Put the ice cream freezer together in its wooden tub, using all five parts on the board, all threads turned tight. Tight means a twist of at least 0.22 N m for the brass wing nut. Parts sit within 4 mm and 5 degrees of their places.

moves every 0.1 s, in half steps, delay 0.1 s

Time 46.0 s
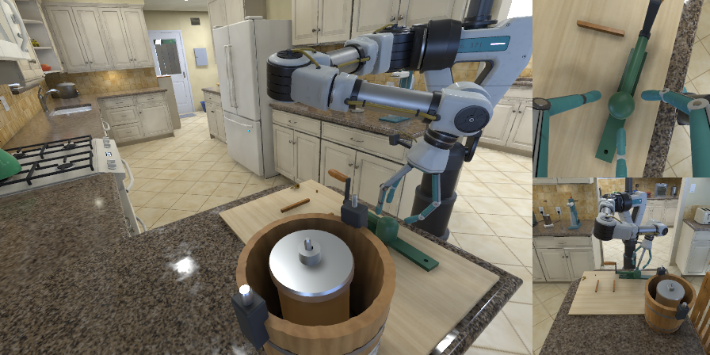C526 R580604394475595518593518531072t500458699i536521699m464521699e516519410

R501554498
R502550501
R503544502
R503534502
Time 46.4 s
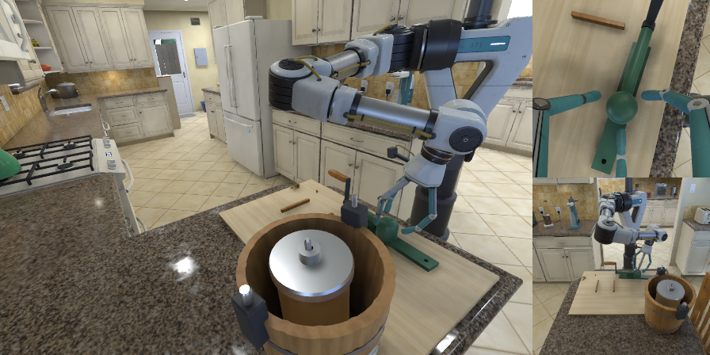C526 R579613394475595519593518531072t500458699i536521699m464521699e517524409

R503526499
R503516499
hold
hold
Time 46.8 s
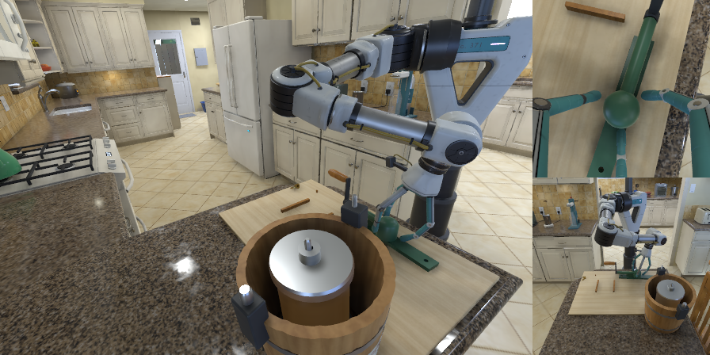C526 R579618394475595519593518531072t500458699i536521699m464521699e517527410

R503498502
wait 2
Rt500505500i496498500m504498500
hold
Rt500505500i496498500m504497500
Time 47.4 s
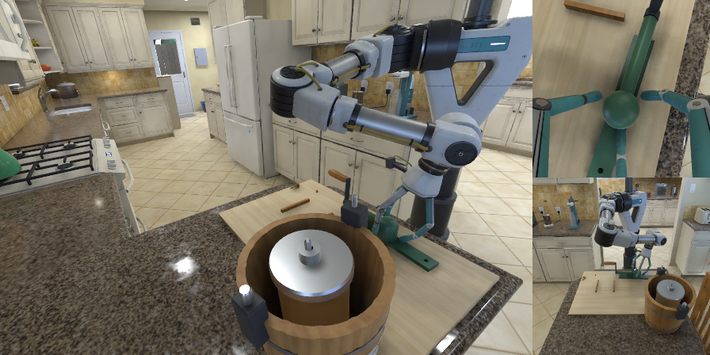C526 R579618394475595519593518531067t500461699i535520699m466520699e517527410

Rt500505500i496498500m504497500
Rt500505500i496498500m504498500
Rt500505500i496498500m504498500
Rt500505500i496497500m504498500
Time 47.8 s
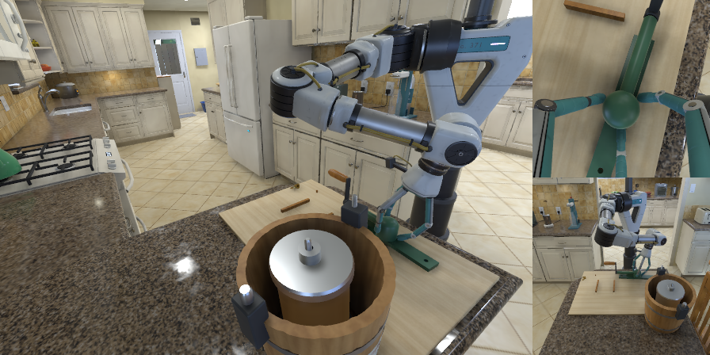C526 R579618394475595519593518531054t500467700i529517699m471517699e517527410

Rt500499500i496497500m500500501
Rt500506499i494496499m506496499
Rt500519495i478487493m523486493
Rt500532489i463479485m539478484
Rt500535487i458475481m543475481
R503488502t500534488
R503470502t500532489i457475481m541475482
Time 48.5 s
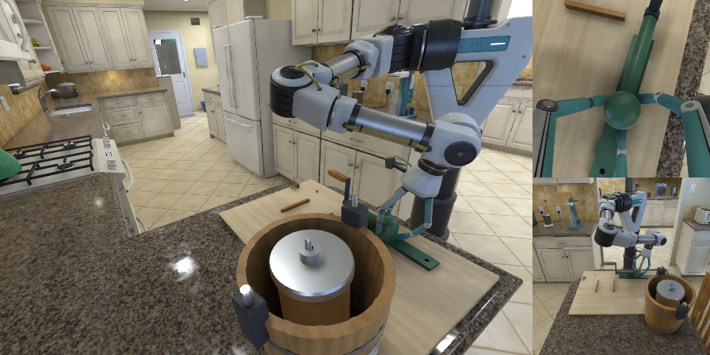C526 R579618394475595519593518531048t500471698i527516699m473516699e517527410

R503444499501496498500i457474481e488464507
R501414498501486496500i458473481m542475482
R497386493503476492500
R492368490504466491500
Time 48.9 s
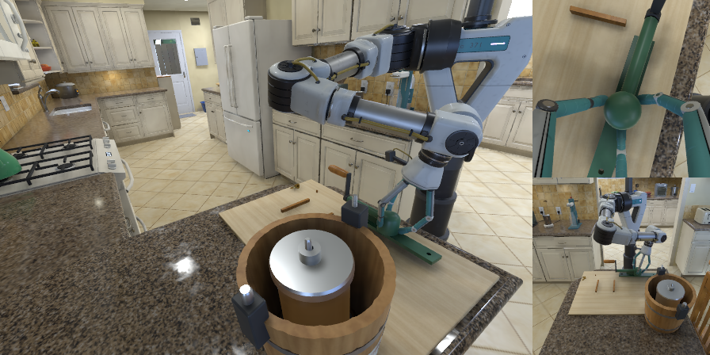C526 R579612394476595518593517534048t500472698i526517699m473516699e516523410

R483362482503458488500
R476362475503456488500
R465366465503454488500e473428552
R458372458502454489500e474434555
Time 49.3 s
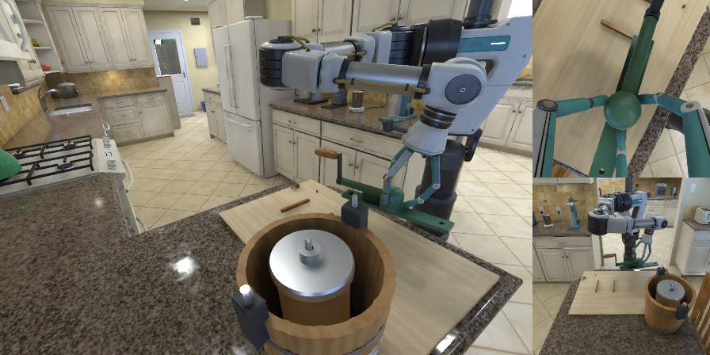C526 R577590391480597514584510553048t500471698i527517699m473516699e511510416

R452378449502454489500e477442554
R447386442501454491500e484448547
R442392436501452491500
R436398430500452493500
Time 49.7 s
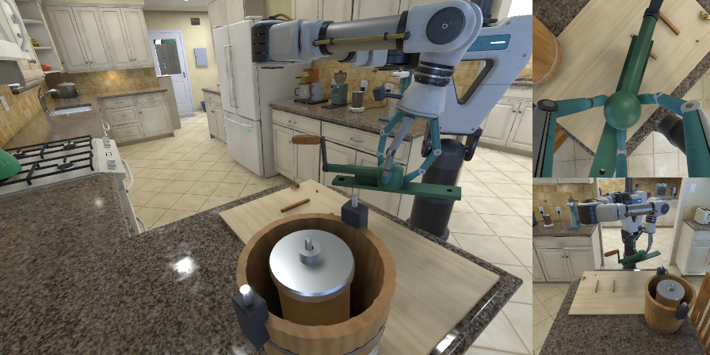C526 R569570382484598510568504574048t500471698i527517699m473516699e507500425

R430406428500452493500
R428412424498452492500e495476523
R425420420497452493500e500462519
R423426416497452493500t500532490i458473480m542476482e502462511
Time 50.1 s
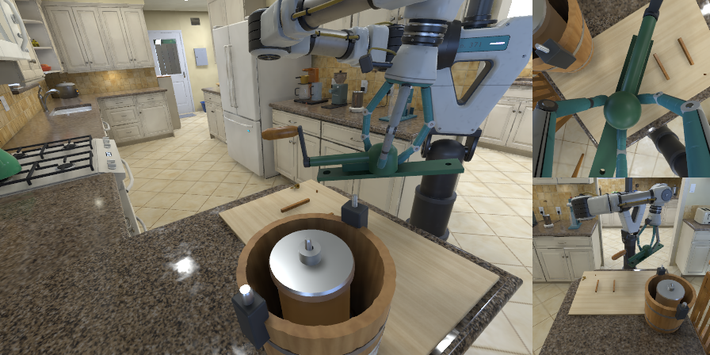C526 R559557371487599506548501588048t500471698i527517699m473516699e506495429

R421434415496454495500e505468503
R418438413495452497500e507478493
R416446412495452497500
R416452412494452498500
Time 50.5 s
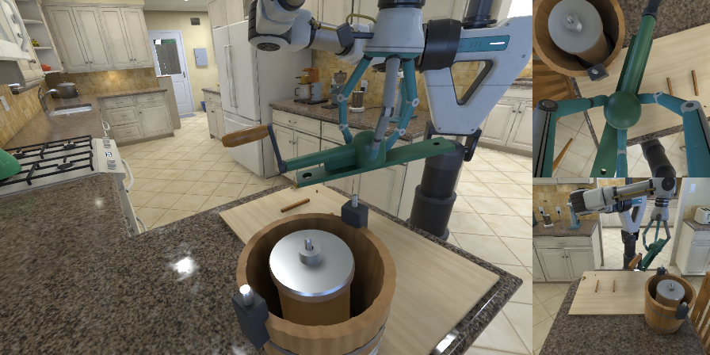C526 R544545355493600501519500598048t500471698i527516699m474517699e507490430

R418462413492452497500
R418470413492452497500
R420480414491452499500t500531490i457475481
R423490416491454499500
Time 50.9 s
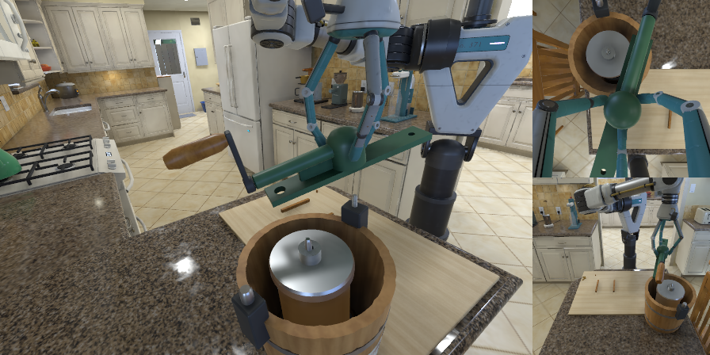C526 R531539341496600497495503600048t500471698i527516699m474517699e509489424

R432502425490456501500
R443514437492458502500i457474480
R458524454492462502500
R475532469492466502500
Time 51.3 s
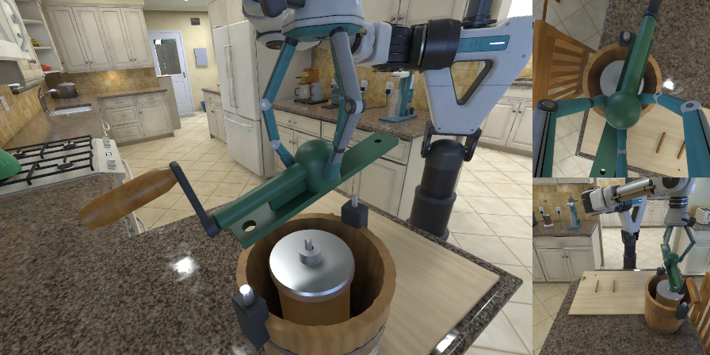C526 R517539325500600492466507594048t500471698i527517699m474517699e513490417

R488536485492476502500
R498536496494484501500
R503526502496492502500
hold
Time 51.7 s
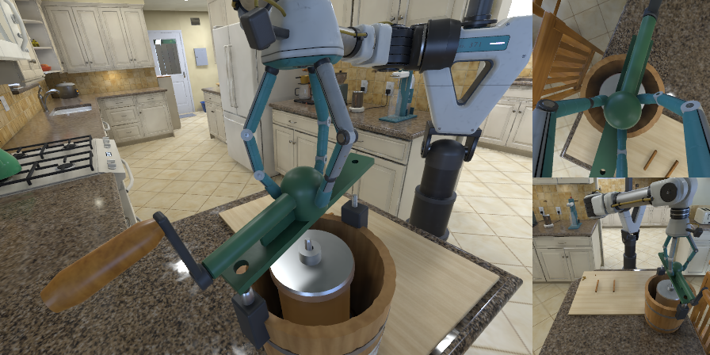C526 R513546320502599489452511587048t500471698i527517699m474517699e513494416

hold
hold
R506492502498500503500
hold
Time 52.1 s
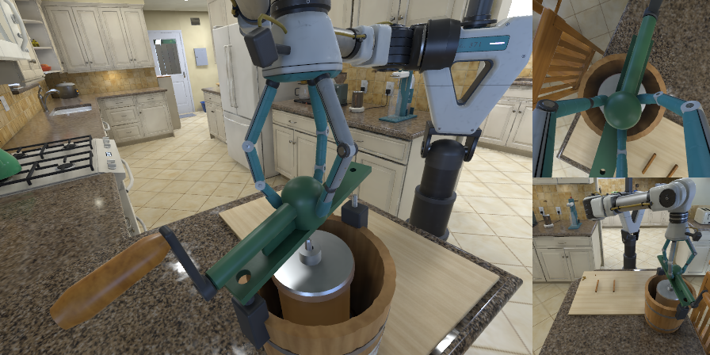C526 R513549321502599489450511586048t500471698i527517699m474517699e512495417

hold
hold
R505496503495500504500
R508502505491502506500
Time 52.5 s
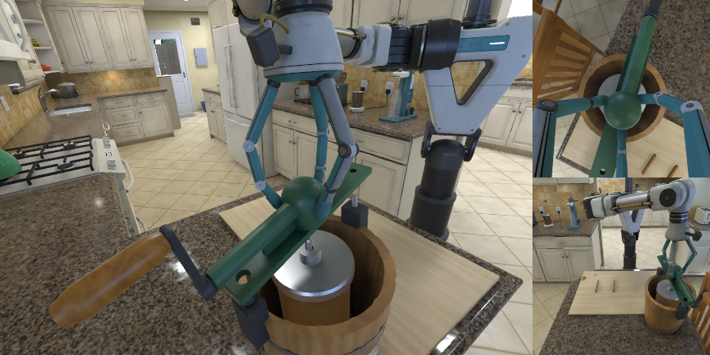C526 R513549320501599488450511586048t500471698i527517699m474517699e512495417

R510506507489502510500
R510506507488502511500
R510506507489502510500
R509508504491502511500
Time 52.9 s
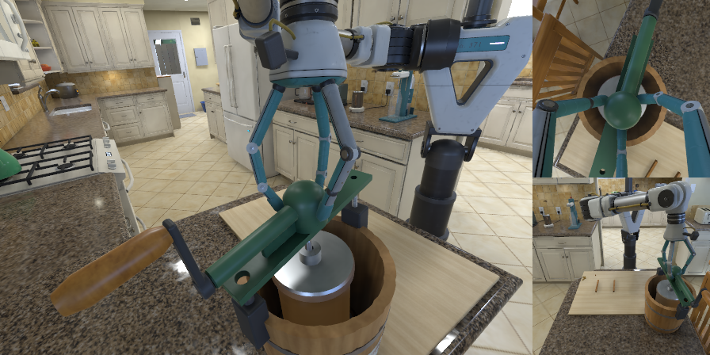C526 R514550321497599484450513586048t500471698i527517699m473517699e510496420

R509508504492502509500
R509508504
R507508504
R507506504
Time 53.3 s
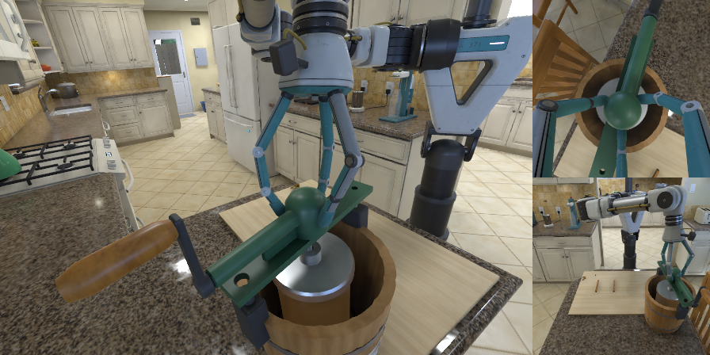C526 R514553321493598479451514586048t500472698i527517699m473516699e508497423

R505506503
R505506503
R505506503t500530491i457473479m543476482e498504503
R505506503e498504503
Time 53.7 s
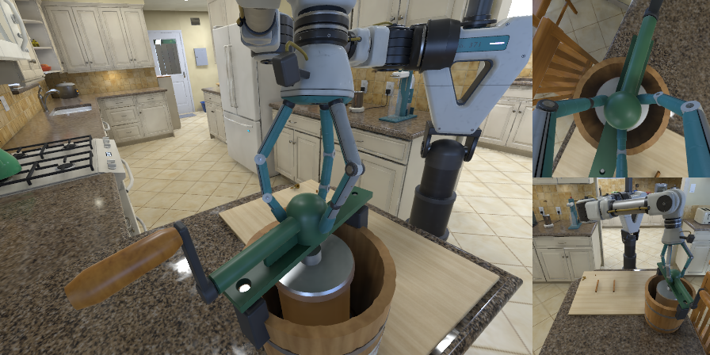C526 R514555321493598479451515586048t500471698i527517699m473516699e508498424

R507506504e498502503
R508506503e498504503
R508508503e498506503
R506506502e498510503
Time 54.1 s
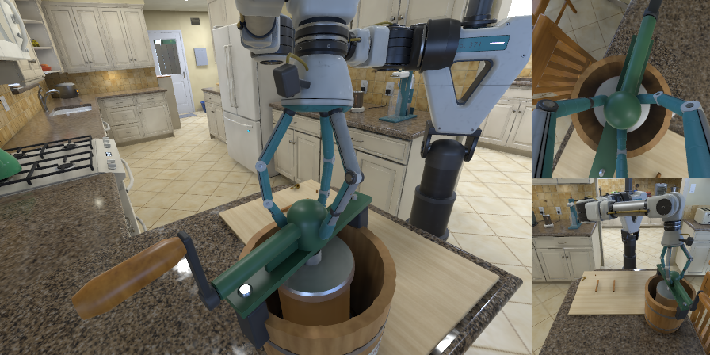C526 R515558321493598479451515586048t500471698i527516699m474516699e508498424

Re499504502
hold
hold
hold
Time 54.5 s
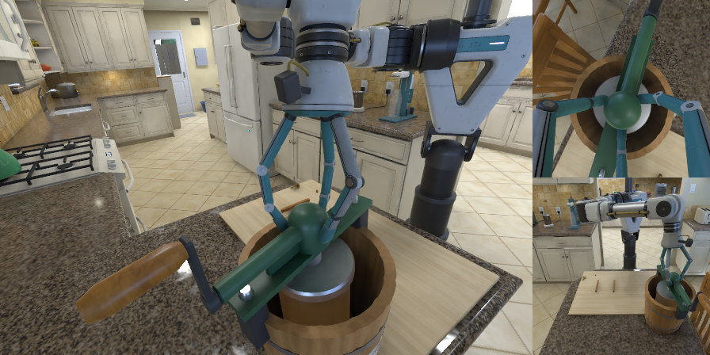C526 R515559321493597479451515586048t500471698i527516699m473516699e508499424

R503494502t500526493i462477484m537480486
Rt500511498i483490495m516491496
R502478501t500499500i501500500m500500501
R500458500498500499500i501500500m499501500
R498434511497504498500t500499500i501500500
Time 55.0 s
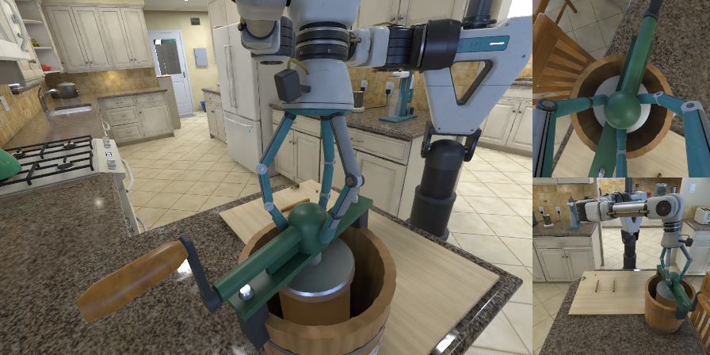C526 R515559321493598479451515586051t500470699i528517700m472517699e508498424

R498426529496508495500t500498500i501500500m499501500
R498454568493514493500t500495500i503502500m496502500
R503488602488516492500t500492500i506503500m494503500
R505522628486518493500t500493501
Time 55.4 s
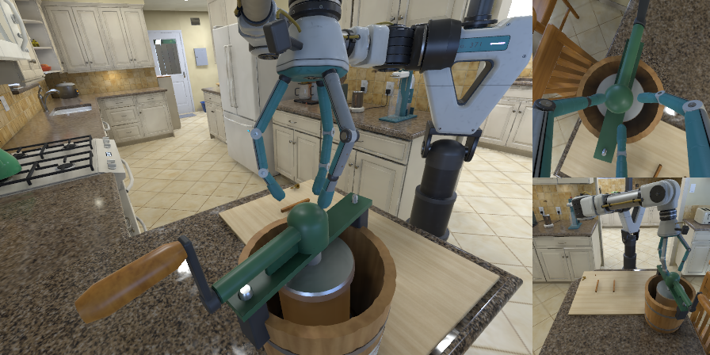C526 R514548325494597477454518587056t500467699i530518700m470518699e506495428

R509536637483518494500m497501500
R510542635483518494500
R512546632482516495500
R512548632483514496500
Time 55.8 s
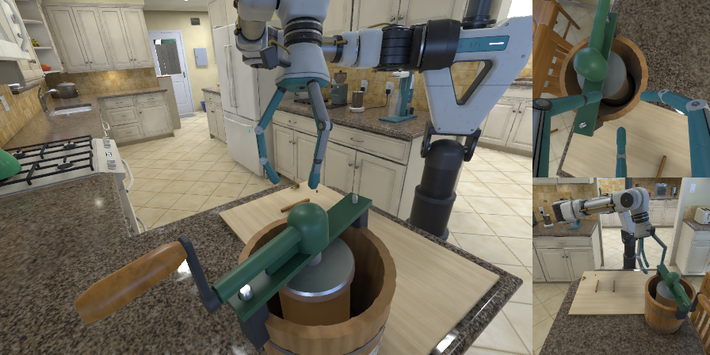C526 R514554348495594467466530589068t500460700i535520699m465520699e500501454

R515550631483514496500
R515550631486514496500
R513550630488514497500
R512552627491512496500
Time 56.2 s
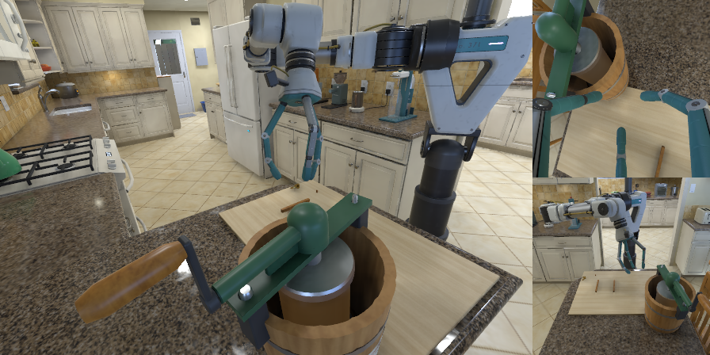C526 R515563370493590458474539588068t500460700i535520699m465520699e501507483

R512552627492512495500
R512552627493512493500
R512552627497514491500
R512552625499514490500
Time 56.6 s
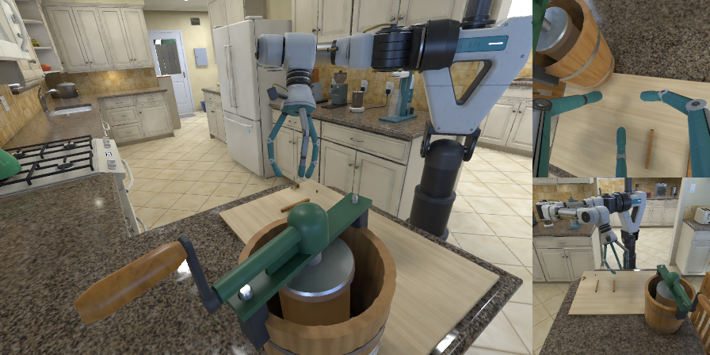C526 R516571388492588454481544588068t500460700i535520699m465520699e511508510

R510554624503514488500
R508554623505512484500
R508554623506514483500e604522601
R508554623509514479500e602530588
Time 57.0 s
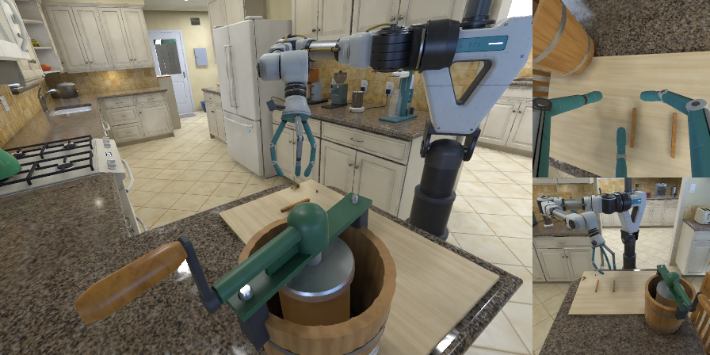C526 R518581412495589455492544589068t500460700i535520699m465520699e526505530

R510556621508514477500e599528574
R508556623510514473500e591504562
R505558620510514471500e582498551
R505558620511514469500e569500538
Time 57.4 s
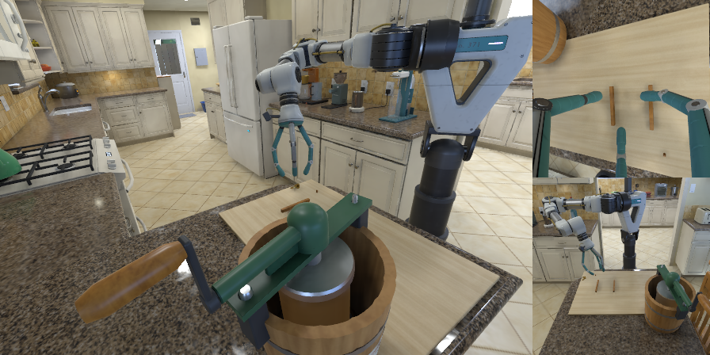C526 R519591433504591460506540591068t500460700i535520699m465520699e543509544

R503558619509514468500
R505558618508516469500
R506558616505516470500e549508520
R506556609504514472500e537514517
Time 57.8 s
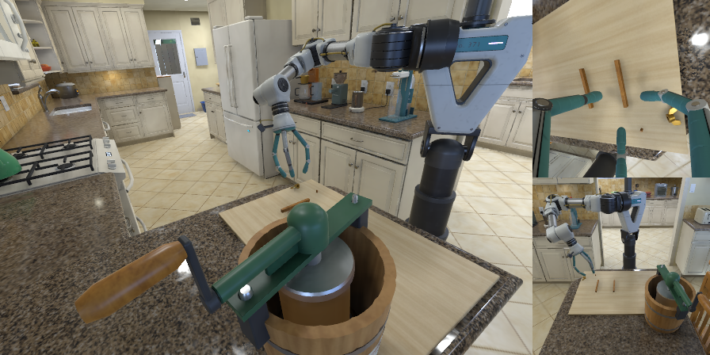C526 R520601454518591463520533592068t500460700i535520699m465520699e555508551

R505554599503514473500e522502510
R504548586503512478500e508492503
R503542572502512482500e502488501
R503534554502510487500e498500499
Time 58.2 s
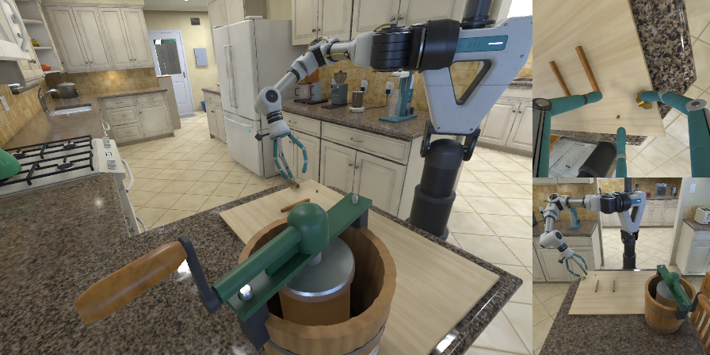C526 R521610471528588462532528590068t500460700i535520699m465520699e561508553

R503528540502508489500e497510501
R502518523
hold
hold
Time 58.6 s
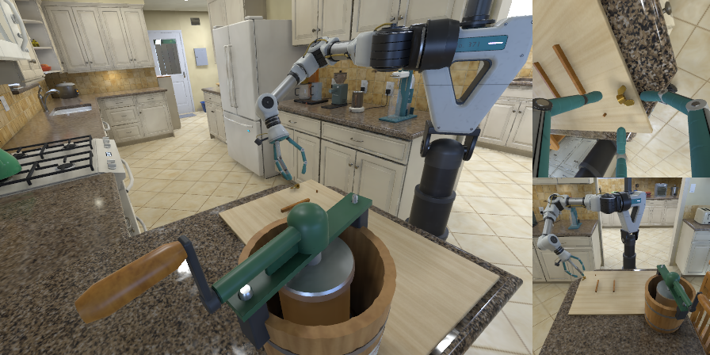C526 R522615478532587461538526589068t500460700i535520699m465520699e562508554

hold
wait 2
R499498494
R498498492
hold
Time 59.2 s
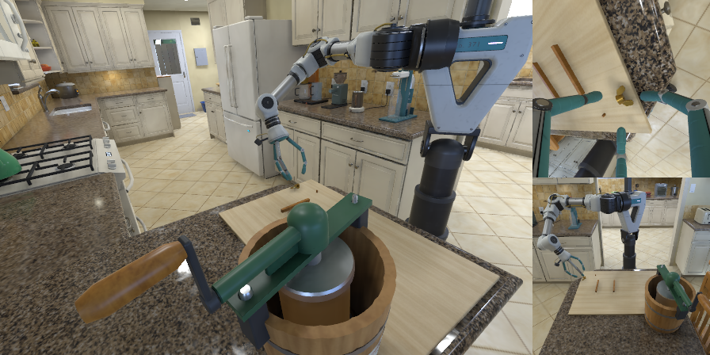C526 R522615478532587462538525589068t500460700i535520699m465520699e561508553

hold
hold
hold
Rt500502500i488493501m502499500
Ri482489496
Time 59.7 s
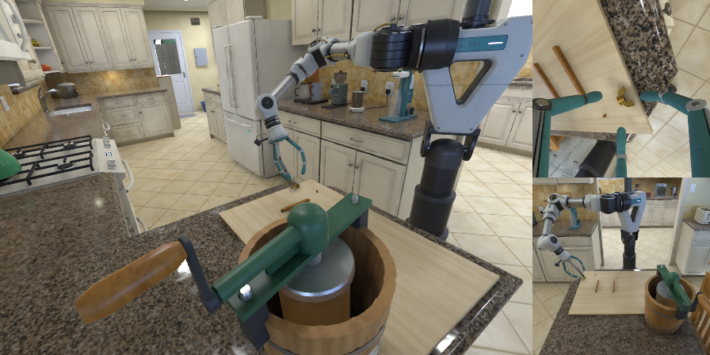C526 R521615477532587462538525589067t500460700i534520700m465520699e561508553

Rt500502500i482489496
Ri482489494
Ri482490493
Ri483490492
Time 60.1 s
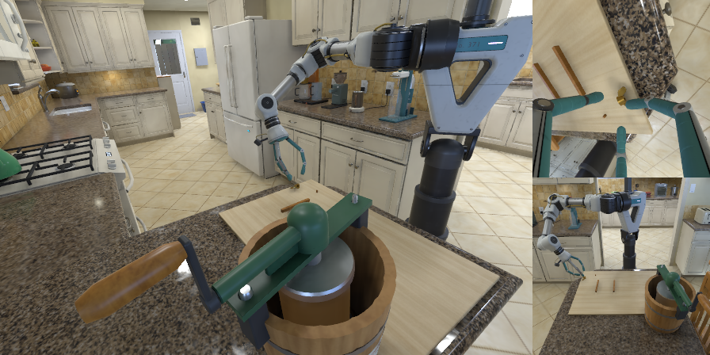C526 R521615477532587462538525589048t500462700i513507695m467519699e561508553

Ri483490491
Ri484491490
Ri485491489
Ri488493490
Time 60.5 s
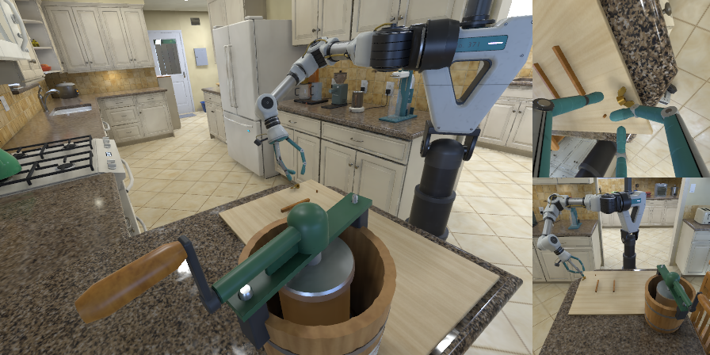C526 R521615477532587462538525589048t500462700i487492682m467519699e561508553

Ri492495491
hold
hold
R501514496
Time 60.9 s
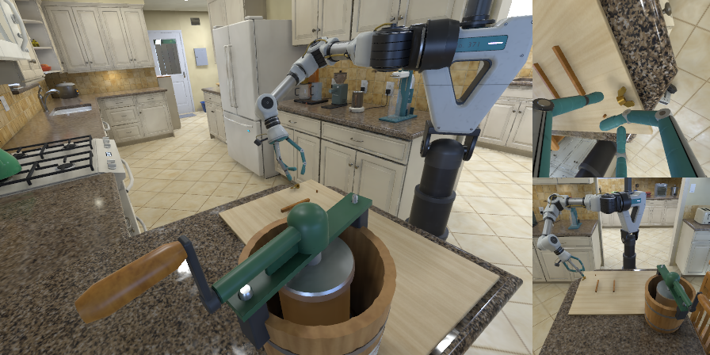C526 R521615477532587462538525589056t500462700i477486671m467519699e561508553

R501528496501498498500
R501540496501496498500
R501540496
R502536497
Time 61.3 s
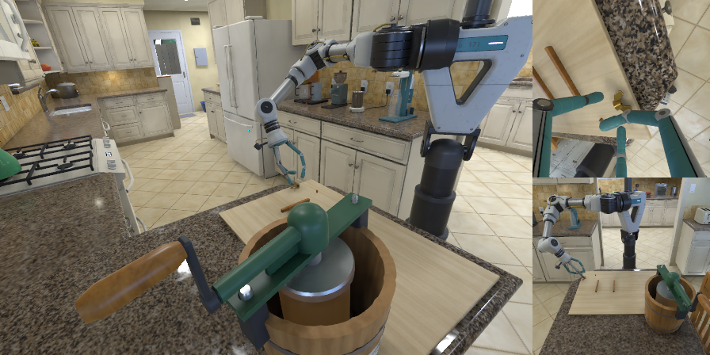C526 R521620477533587462537525590056t500462700i477486671m467519699e559510552

R501530498500498500500
R501524498
R501518496
R502510497
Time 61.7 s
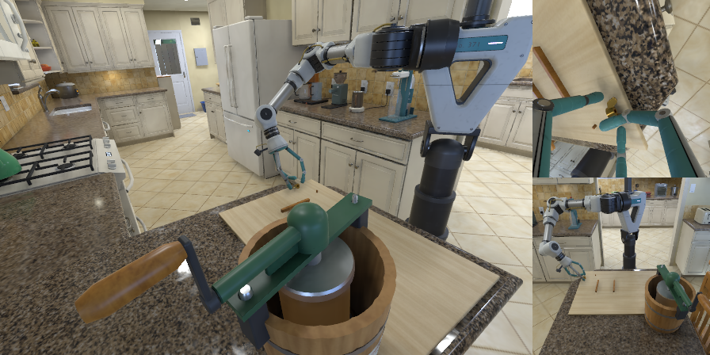C526 R521625477534586463536525590056t500462700i477486671m467519699e556513551

hold
hold
hold
R501498498
hold
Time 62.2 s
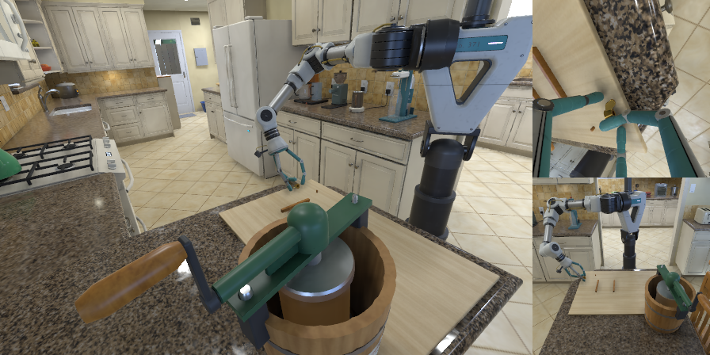C526 R521626477534586463536525590056t500462700i477486671m467519699e556514551

Rt500504500m503498501
hold
Rt500504500m503498500
Rt500504500m504498500
Rm504498500
Rt500504500m504498500
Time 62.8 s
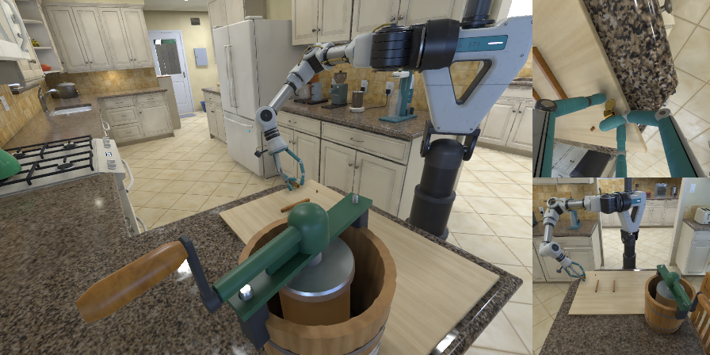C526 R521626477534586463536525590050t500467700i477486671m470517700e556514551

Rt500504500
hold
Rt500503500
Rt500503500m503499500
Rt500504500
hold
Rt500505500
hold
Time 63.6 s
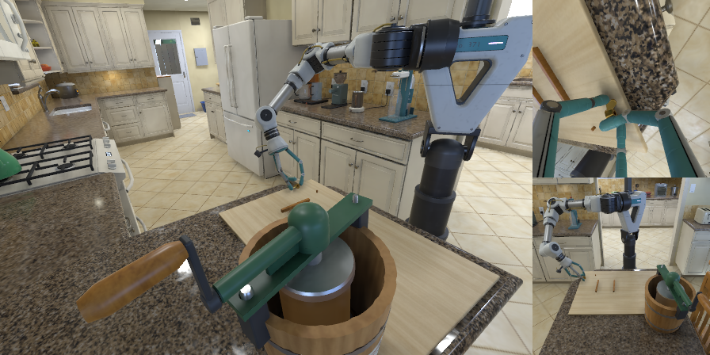C526 R521626477534586462536525590045t500472700i477486671m473515700e556514551

R501498498
R503488499502500501500t500506499e500500500
R501476498505500503500m503498500e503490502
R502476497m503497499
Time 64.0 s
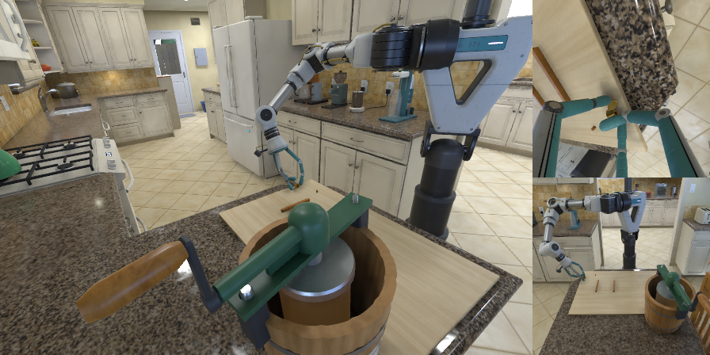C526 R521626477534586463536525590043t500474700i477486671m474516700e556513551

Rt500502499m504496499
R502492497
hold
Rt500503500
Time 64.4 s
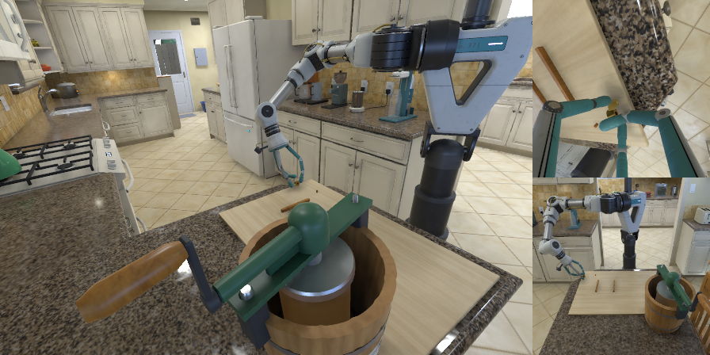C526 R521623477532588464536524590042t500475700i477486671m474517700e557512552

R502496497502500501500
R502492494506500506500t500504499
R499488490511500512500
R495480482517498521500
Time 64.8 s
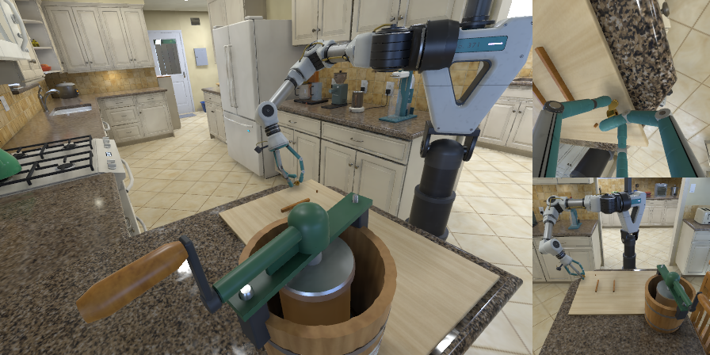C526 R521622477531589466535523591042t500476700i477486671m474517700e557511552

R490476475523498527500
R484472466527498532500e463446480
R481474459530498534500e446448469
R476474456534496536500e432456461
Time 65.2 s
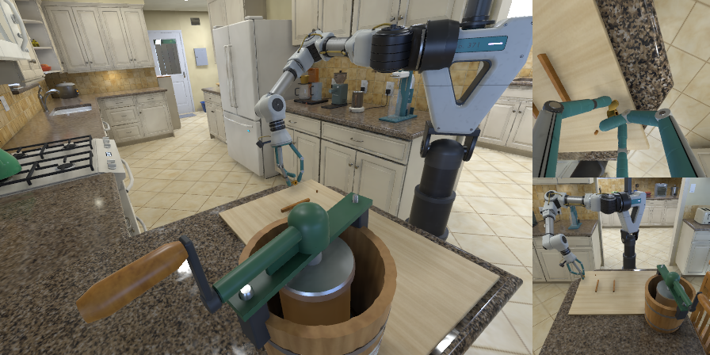C526 R518619474517596478531516594042t500476700i477486671m474517700e554503550

R476478453534496536500e422468451
R474480452534496536500e416486445
R474482452534498536500e410504437
R472484451535498537500e401518426
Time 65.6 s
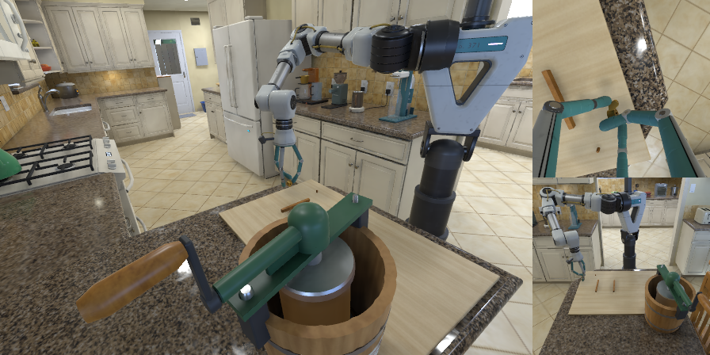C526 R513616468496600497527504596042t500476700i477486671m474517700e542496543

R471486450535498537500e395528415
R470488451536498536500e392534401
R471490453535498535500e398540393
R473494456533498534500
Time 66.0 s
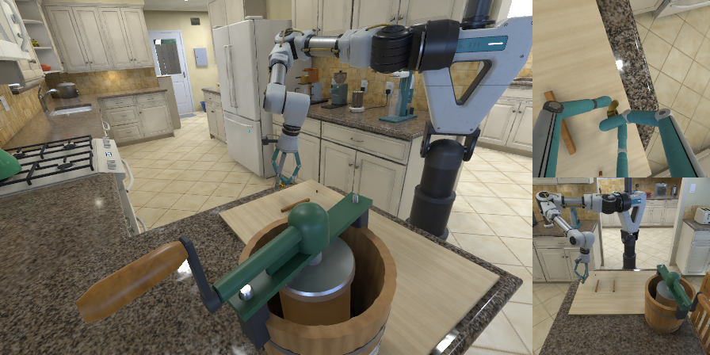C526 R506614462476596517526490596042t500476700i477486671m474517700e526500529

R475496458531498532500
R477498461531498530500
R479500462530498527500
R481504466529498526500
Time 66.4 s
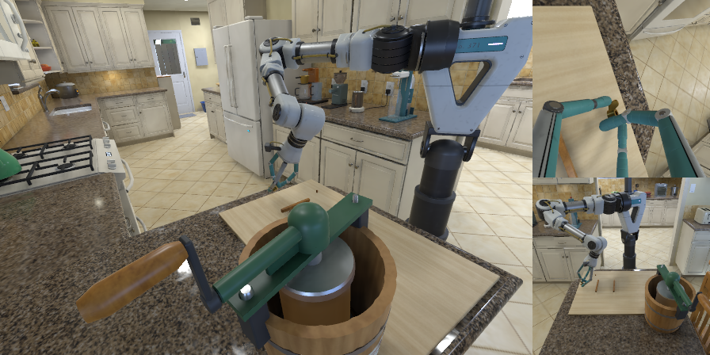C526 R501613456460587531527479594042t500476700i477486671m474517700e511507510

R482506469527498525500
R485508471524498523500
R488510475522500521500
R490512482520500520500
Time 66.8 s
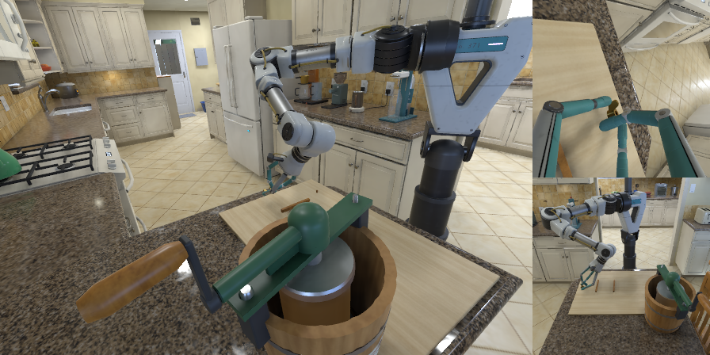C526 R496614451447573544530468590042t500476700i477486671m474517700e503515491

R493514486519500519500
R496516488516498515500
R497516491515498514500
R500514493514500512500
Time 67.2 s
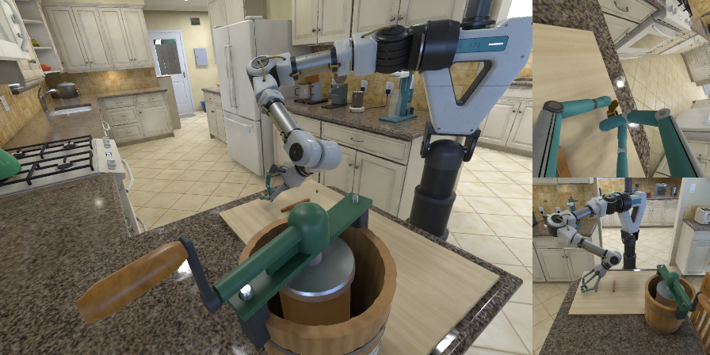C526 R494616449440562551534462586042t500476700i477486671m474517700e501522478

R501514496512500510500
R504514498509500508500
R503514499507500507500e500512471
R503514499
